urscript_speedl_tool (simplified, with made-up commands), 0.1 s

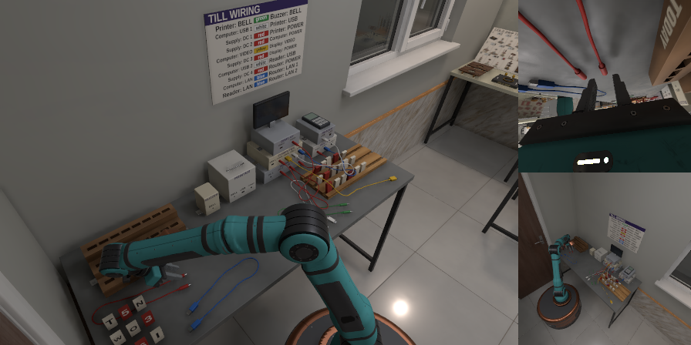R -275 968 625, 59 75 30, -45 0 89, 30. Camera 1807, 0 64 77, 100 0 0

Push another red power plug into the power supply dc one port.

speedl(in_tool([0.027, 0.001, 0.024, 0.00, 0.00, 0.00]), a=5)
rq_move(186)
